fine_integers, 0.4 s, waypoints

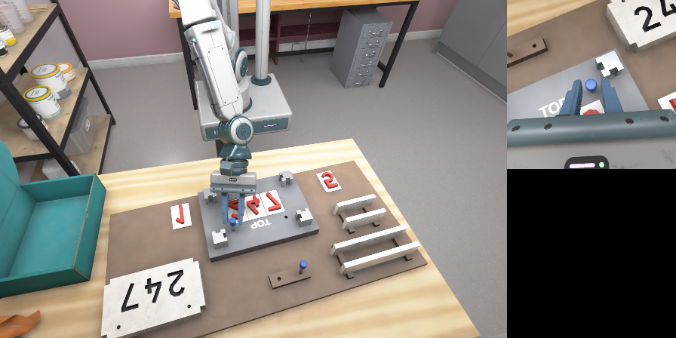R 592 -73 95, 62 -16 -76, -26 -97 0, 26. Base. Camera 953 -96 702, -64 13 -76, 20 98 0
59193,-7292,9452,28467,-3752,10411,2642,0,0,0

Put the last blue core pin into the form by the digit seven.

62020,-2763,13188,28910,-2295,10491,2642,0,0,4
